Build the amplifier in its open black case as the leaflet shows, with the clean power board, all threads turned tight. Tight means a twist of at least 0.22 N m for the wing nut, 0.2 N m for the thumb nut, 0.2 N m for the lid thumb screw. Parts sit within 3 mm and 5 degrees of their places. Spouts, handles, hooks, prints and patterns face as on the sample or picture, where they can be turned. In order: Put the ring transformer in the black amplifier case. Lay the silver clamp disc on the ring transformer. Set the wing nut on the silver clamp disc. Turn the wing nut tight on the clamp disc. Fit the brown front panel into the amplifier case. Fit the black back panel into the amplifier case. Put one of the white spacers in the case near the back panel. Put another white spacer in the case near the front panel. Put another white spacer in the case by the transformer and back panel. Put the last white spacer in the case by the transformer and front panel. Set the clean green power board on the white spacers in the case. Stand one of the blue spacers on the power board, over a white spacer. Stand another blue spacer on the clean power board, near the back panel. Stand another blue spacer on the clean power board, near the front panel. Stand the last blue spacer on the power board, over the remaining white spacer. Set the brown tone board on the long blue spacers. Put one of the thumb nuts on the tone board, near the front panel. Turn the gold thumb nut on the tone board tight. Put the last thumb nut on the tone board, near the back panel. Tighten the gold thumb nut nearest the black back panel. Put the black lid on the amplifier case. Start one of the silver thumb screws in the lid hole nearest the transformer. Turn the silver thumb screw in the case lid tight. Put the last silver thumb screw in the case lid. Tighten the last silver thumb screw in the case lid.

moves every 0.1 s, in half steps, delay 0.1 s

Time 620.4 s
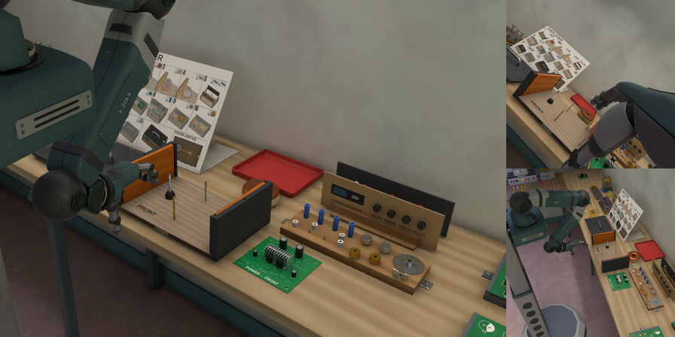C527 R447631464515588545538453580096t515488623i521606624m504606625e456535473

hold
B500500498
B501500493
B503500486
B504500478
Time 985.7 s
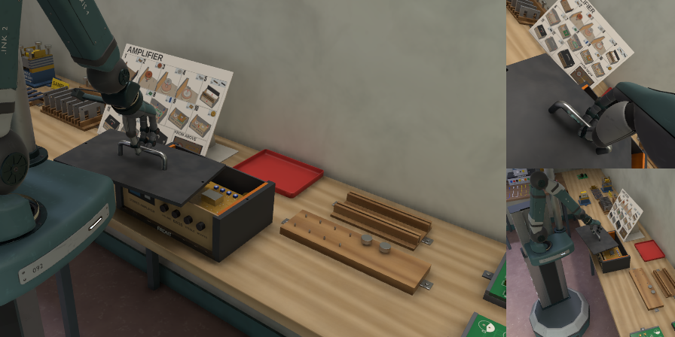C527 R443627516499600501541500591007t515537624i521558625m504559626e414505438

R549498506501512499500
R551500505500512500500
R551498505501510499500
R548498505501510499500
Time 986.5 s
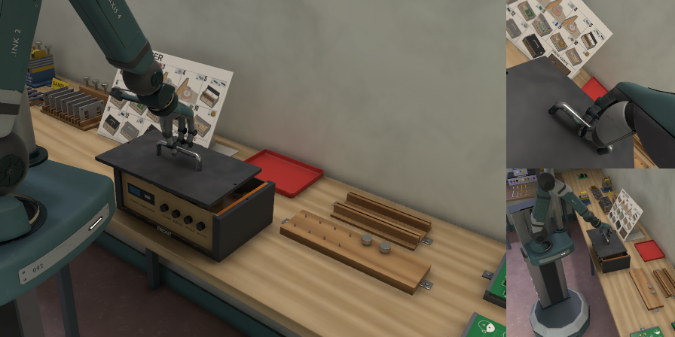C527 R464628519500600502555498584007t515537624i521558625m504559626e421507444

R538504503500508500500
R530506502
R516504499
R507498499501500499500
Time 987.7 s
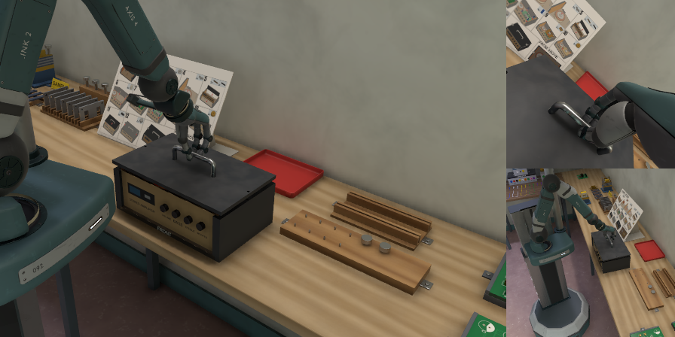C527 R470632520500600502558498582007t515536624i522557625m504558625e426510449

R499512499
R499510499
R499506499
hold
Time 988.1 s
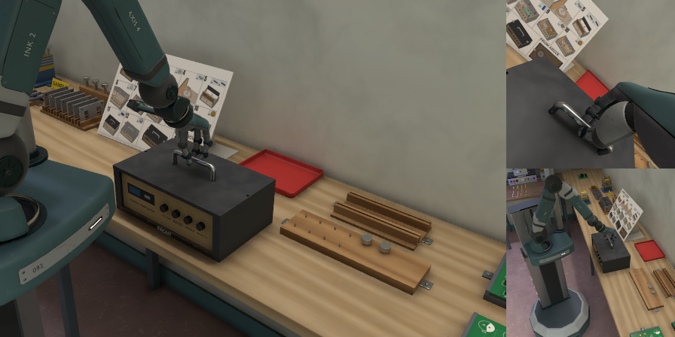C527 R470635520500600502558498582006t515537624i522558625m504558625e427511451

hold
R500498500
R501498501
hold
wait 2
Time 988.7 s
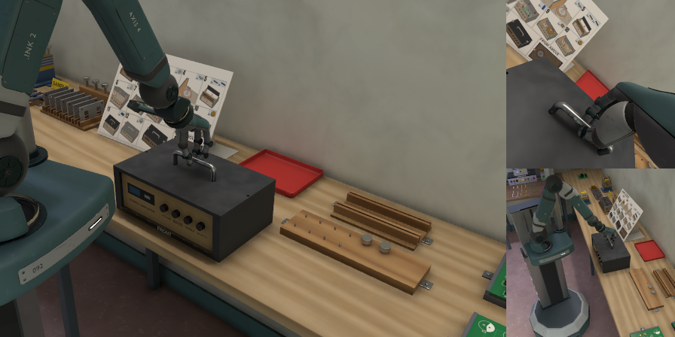C527 R470635520500600502558498582006t515536624i522557625m504558625e427511451

R500502500t500507498i499495498m500497499
Rt500501500i500499500m500499500
Rt500498500i500503500m500502500
Rt500496500i500505500m500505500
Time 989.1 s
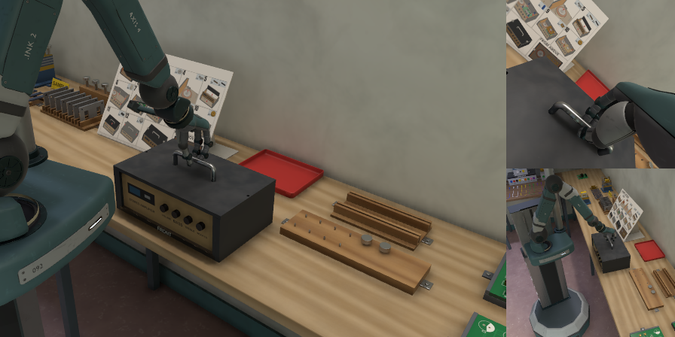C527 R470635520501600502558498582008t515535624i521558625m504558625e427511451

Rt500489500i500511500m500512500
Rt500488500i500511500m500511500
Rt500491500
Rt500496500
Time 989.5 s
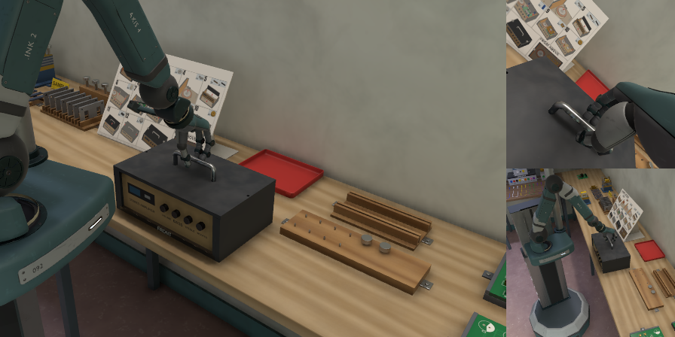C527 R470635520501600502558498582029t515525624i522568625m504569625e427511451

hold
hold
R500488500
R500468500500502500500
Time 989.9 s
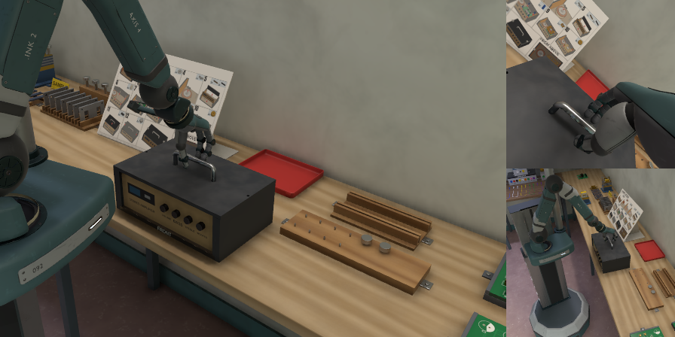C527 R470634520500600502558498582033t515523624i522571625m504570625e427511450

R510450496500504500500
R531440490500508500500
R560452485499514501500
R584478479499518501500
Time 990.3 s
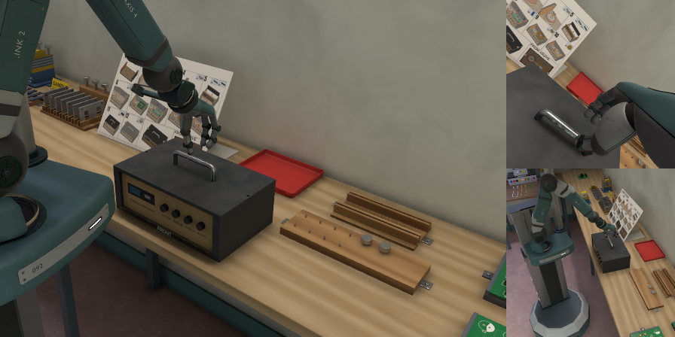C527 R476624518500600502562498578033t515523624i522571625m504570625e424508444

R601498474500520500500
R609506473499522499500
R609506470500520500500
R609506470499520499500
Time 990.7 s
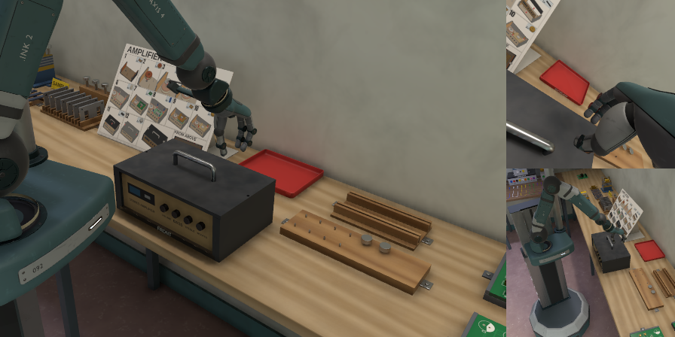C527 R498624513500600502574499568033t515523624i522571625m504570625e433511445

R609504470499518499500
R607504468499518499500
R606510470500518500500
R606520470500516500500
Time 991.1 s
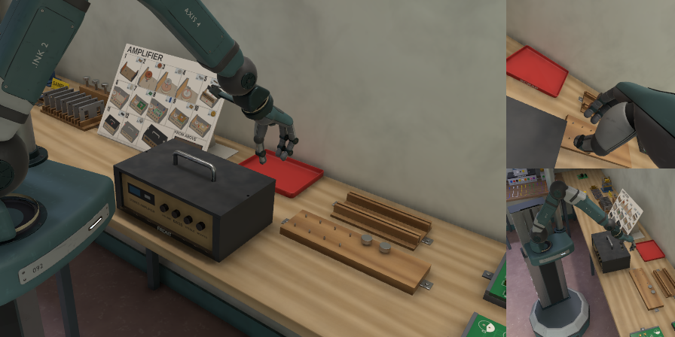C527 R520625507500600501582500557033t515523624i522571625m504570625e444516447

R601532471499514499500
R594546472499512499500
R589558475499512499500
R587562476501510499500
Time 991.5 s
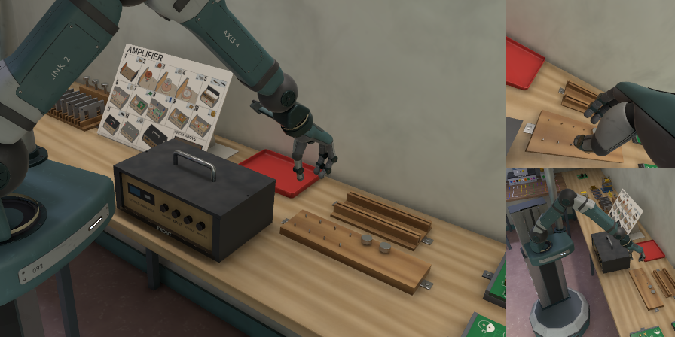C527 R540634501499600500587501549033t515523624i522571625m504570625e458527449

R587562476500510497500
R587562476499510499500
R584562476500510500500
R583560477501508499500
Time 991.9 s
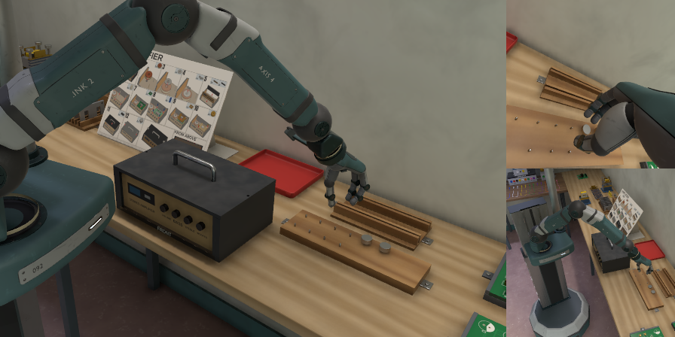C527 R559647496499600500591501542033t515523624i522571625m504570625e471542450

R570550481500506497500
R550536486500504497500
R527520491
R510508496500502500500
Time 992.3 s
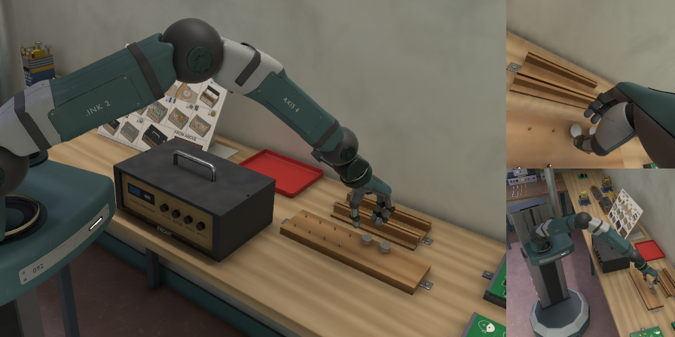C527 R570656493499600500592501539033t515523624i522571625m504570625e478553450

hold
hold
R499512501500498497500
R500526503
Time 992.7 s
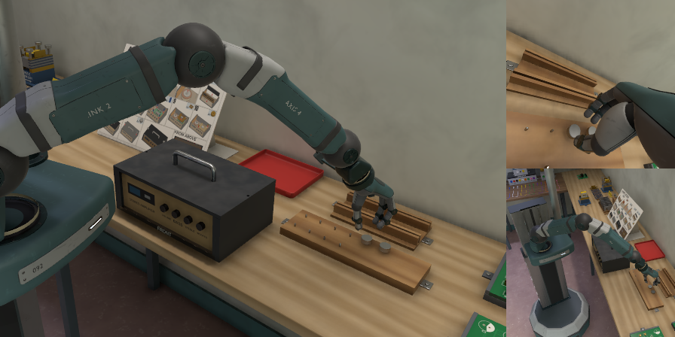C527 R570656493500600500592500539033t515523624i522571625m504570625e478554450

R498540504
R500542503
R499536501
R500524500
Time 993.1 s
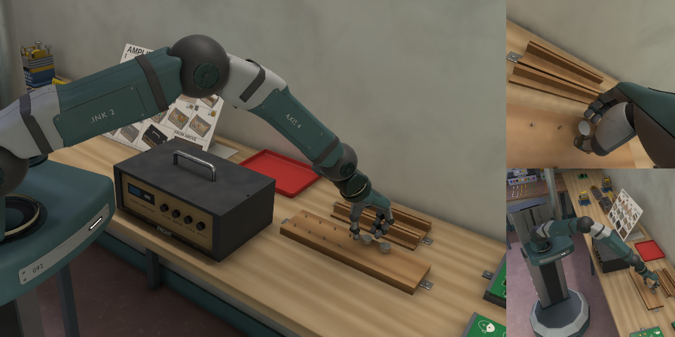C527 R570665494500600500592500539033t515523624i522571625m504570625e480559451

R500512500
hold
hold
Rt500506500i500497500m500495500
hold
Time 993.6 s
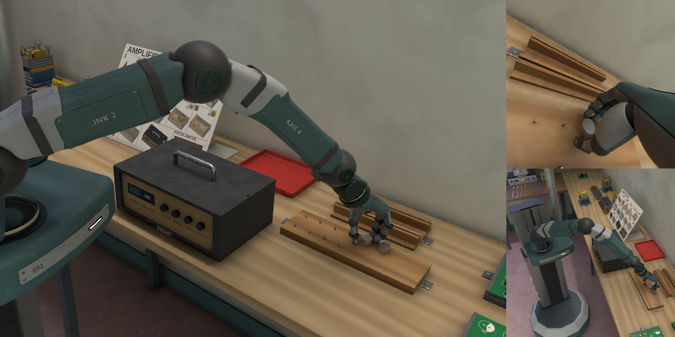C527 R570666494500600500592500539032t515524624i522570625m504570625e480561451

Rt500506500i500497500
Rt500505500i500497500m500495500
Rt500504500i500497500m500495500
Rt500504500i500497500m500498500
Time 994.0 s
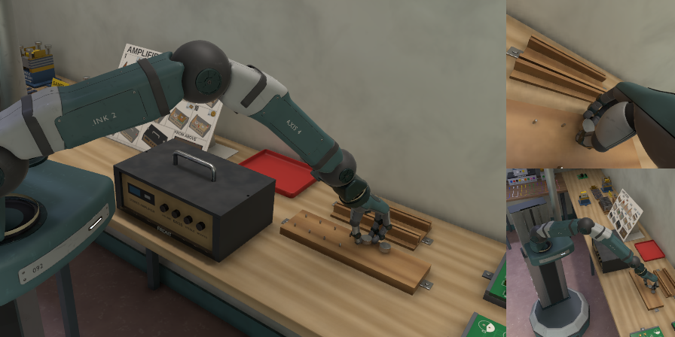C527 R570666494500600500592500539021t515530625i522566625m504564626e480561451

Rt500499500i500497501m500501500
Ri500497501
Rt500503499i499500500m500498499
Rt501508498i499499499m500497499
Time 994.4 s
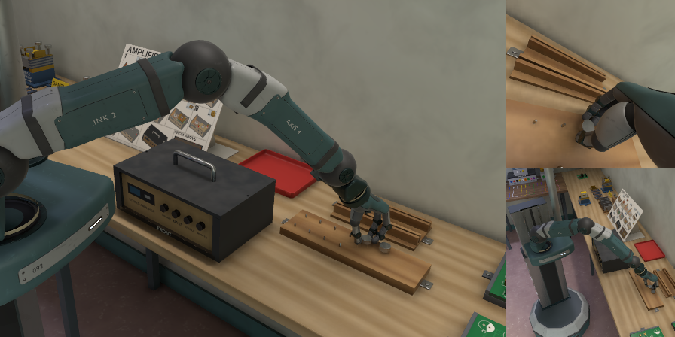C527 R570666494500600500592500539021t515529625i521564626m504565625e480560451

Rt501510498i499497498m500496499
hold
R500496500t500508498i500495499m501496499
R500484500
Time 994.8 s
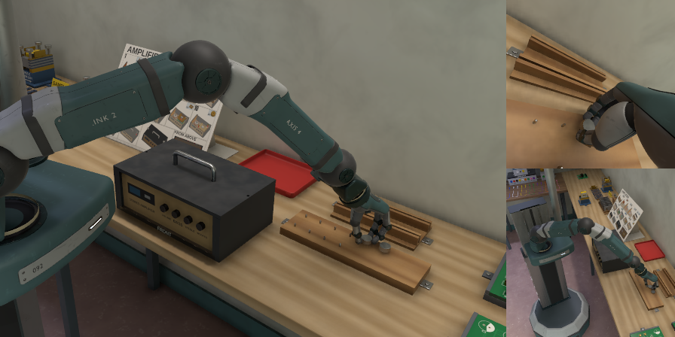C527 R570666494500600500592500539018t516531624i521565625m504565626e480560451

R499466499
R497446500
R490432504500498500500
R467422512500496500500
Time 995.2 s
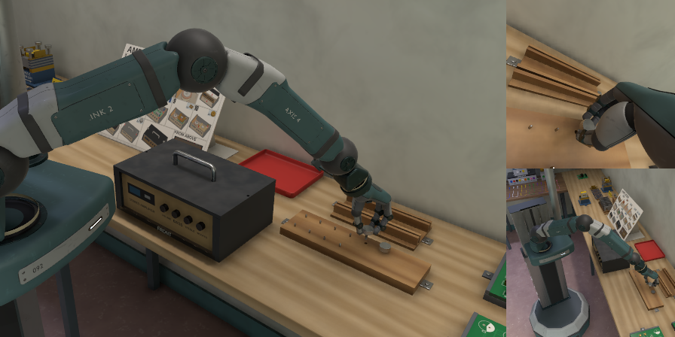C527 R569656494500600500592499540018t516531624i521564625m504565626e478553451

R443420518500492500500
R426424526500490500500t499508498m500495498
R415432530500490500500t499509497
R413438532499488501500t500510497i500495498
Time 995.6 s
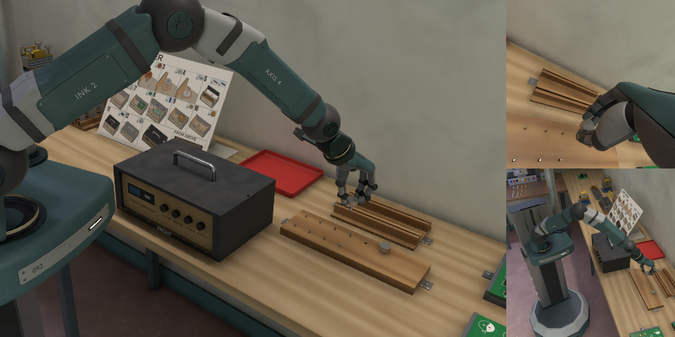C527 R555640499501600500589499545018t515531624i521564625m504564625e467536450

R413438532499488501500
R410438532500488503500
R408440534500488503500m500494498
R405450536499486501500
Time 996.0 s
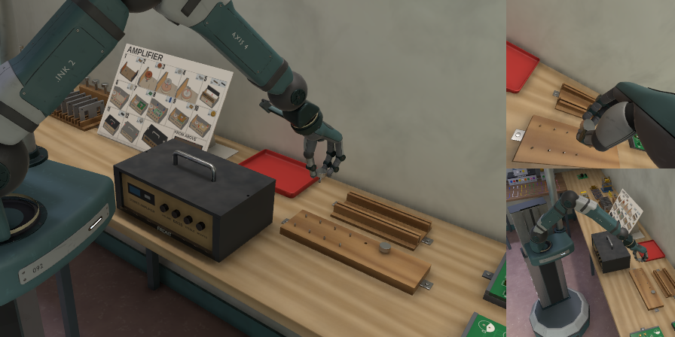C527 R537627506501600500585499553018t515532624i521564625m504564625e453523449

R401464538500484500500
R395480537500482500500
R392492540499482501500
R392498540500480503500
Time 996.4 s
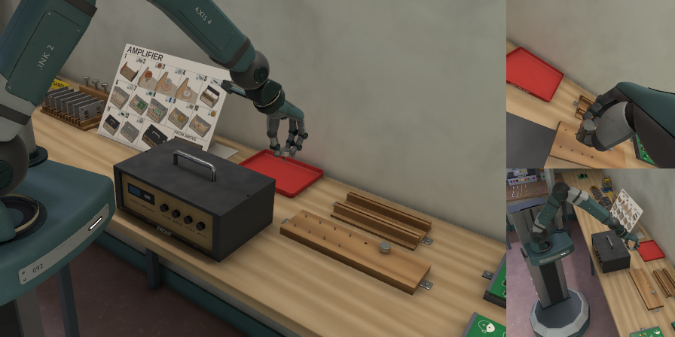C527 R515622513501600500577499564018t515531624i521564625m504564625e441515448

R392500540500480503500
R392500540500480500500
R391500541500478500500
R391500541499478501500
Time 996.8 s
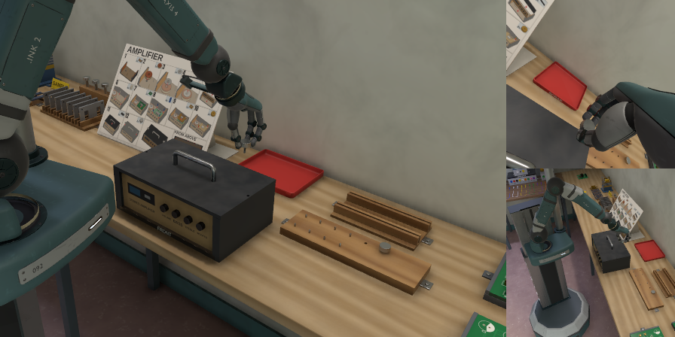C527 R493622521501600500566499575018t515532624i521564625m504564625e432511448

R392500540500478503500
R392500540501478501500
R390500540500476500500
R390500540500474500500
